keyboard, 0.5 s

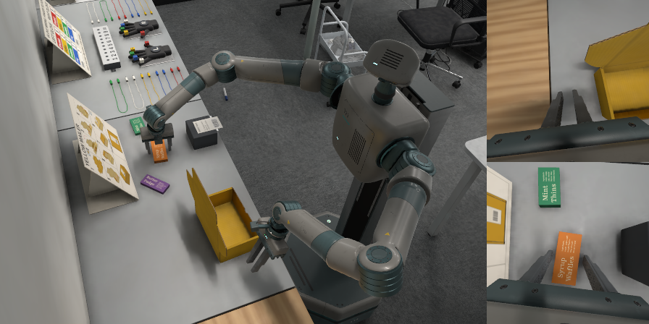R -306 1408 1304, -7 97 25, 97 0 25, 77. L 85 1307 707, -34 93 -16, -43 0 90, 24. Base. Camera 1427, 3 75 66, 100 -4 0

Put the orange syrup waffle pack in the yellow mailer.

R> f1 x6
